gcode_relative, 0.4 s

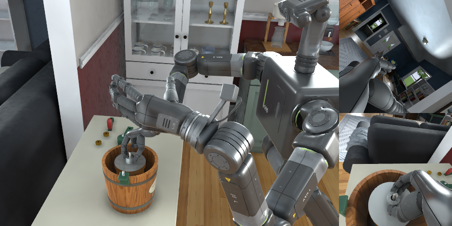R 547 -63 204, 26 34 -91, 78 -62 -1, 25, tips 15 27 124, 23 68 125, 6 68 125, -10 42 56, -22 42 51. L 504 303 679, 25 -96 16, -96 -27 -11, 96, tips 15 12 123, 21 -106 124, 4 -106 125, -13 -107 122, -28 -104 102. Base. Camera 517 924 964, -9 -86 -50, -100 9 4

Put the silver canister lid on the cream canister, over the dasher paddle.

T1 G91 G1 X-0.2 Y-0.8 Z-1.1 A0.0 B0.0 C0.0 S31.1
T1 M100 (thumb) -0.2 -13.1 3.0
T1 M100 (index) 0.4 8.8 1.6
T1 M100 (middle) 0.2 8.7 1.9
